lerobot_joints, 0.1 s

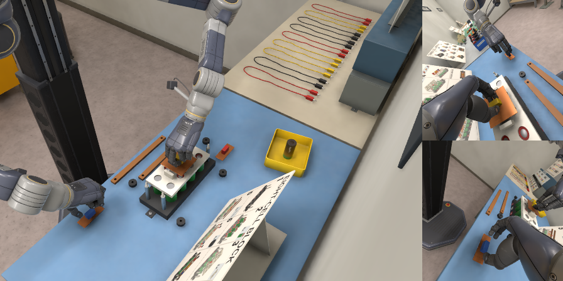R joints 96 58 -117 99 91 -65 -86, 298 -252 52, -1 0 -100, 2 100 0, 40, tips 15 19 124, 24 74 125, 6 74 125, -10 40 66, -21 39 60. L joints 29 71 -103 86 95 -46 -42, 432 -13 123, 0 1 -100, 1 100 1, 9, tips 15 -35 124, 23 -58 125, 7 -58 125, -10 -43 56, -22 -42 51. Torso joints 721. Base. Camera 829 -519 889, -34 59 -73, 83 55 5
{"right_j1.pos": 95.6, "right_j2.pos": 57.6, "right_j3.pos": -117.1, "right_j4.pos": 98.8, "right_j5.pos": 90.9, "right_j6.pos": -65.3, "right_j7.pos": -85.9, "right_grip.pos": 42, "right_thumb_x.pos": 14.9, "right_thumb_y.pos": 19.1, "right_thumb_z.pos": 124.4, "right_index_x.pos": 23.8, "right_index_y.pos": 74.3, "right_index_z.pos": 125.2, "right_middle_x.pos": 6.0, "right_middle_y.pos": 74.2, "right_middle_z.pos": 125.4, "right_ring_x.pos": -9.8, "right_ring_y.pos": 39.9, "right_ring_z.pos": 65.9, "right_little_x.pos": -20.8, "right_little_y.pos": 38.8, "right_little_z.pos": 59.6, "left_j1.pos": 29.1, "left_j2.pos": 70.7, "left_j3.pos": -102.9, "left_j4.pos": 85.6, "left_j5.pos": 95.2, "left_j6.pos": -45.9, "left_j7.pos": -42.0, "left_grip.pos": 9, "left_thumb_x.pos": 14.8, "left_thumb_y.pos": -34.5, "left_thumb_z.pos": 124.3, "left_index_x.pos": 23.1, "left_index_y.pos": -58.4, "left_index_z.pos": 125.0, "left_middle_x.pos": 6.8, "left_middle_y.pos": -57.9, "left_middle_z.pos": 125.3, "left_ring_x.pos": -10.1, "left_ring_y.pos": -43.2, "left_ring_z.pos": 55.8, "left_little_x.pos": -21.9, "left_little_y.pos": -41.6, "left_little_z.pos": 51.4, "t1.pos": 720.8, "forward.pos": 0.0, "left.pos": 0.0, "turn_left.pos": 0.0}

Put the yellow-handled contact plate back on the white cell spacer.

{"right_j1.pos": 95.6, "right_j2.pos": 57.6, "right_j3.pos": -117.1, "right_j4.pos": 98.8, "right_j5.pos": 90.9, "right_j6.pos": -65.3, "right_j7.pos": -85.9, "right_grip.pos": 42, "right_thumb_x.pos": 14.9, "right_thumb_y.pos": 19.3, "right_thumb_z.pos": 124.4, "right_index_x.pos": 23.8, "right_index_y.pos": 75.0, "right_index_z.pos": 125.5, "right_middle_x.pos": 6.0, "right_middle_y.pos": 73.9, "right_middle_z.pos": 125.5, "right_ring_x.pos": -9.9, "right_ring_y.pos": 40.0, "right_ring_z.pos": 65.6, "right_little_x.pos": -20.5, "right_little_y.pos": 38.9, "right_little_z.pos": 59.7, "left_j1.pos": 29.3, "left_j2.pos": 69.4, "left_j3.pos": -103.3, "left_j4.pos": 84.9, "left_j5.pos": 94.7, "left_j6.pos": -45.3, "left_j7.pos": -43.4, "left_grip.pos": 0, "left_thumb_x.pos": 15.0, "left_thumb_y.pos": -54.7, "left_thumb_z.pos": 116.5, "left_index_x.pos": 21.7, "left_index_y.pos": -49.2, "left_index_z.pos": 121.6, "left_middle_x.pos": 5.7, "left_middle_y.pos": -46.0, "left_middle_z.pos": 119.3, "left_ring_x.pos": -10.2, "left_ring_y.pos": -43.5, "left_ring_z.pos": 55.6, "left_little_x.pos": -21.5, "left_little_y.pos": -41.6, "left_little_z.pos": 51.4, "t1.pos": 720.8, "forward.pos": -0.1, "left.pos": 0.0, "turn_left.pos": 0.0}
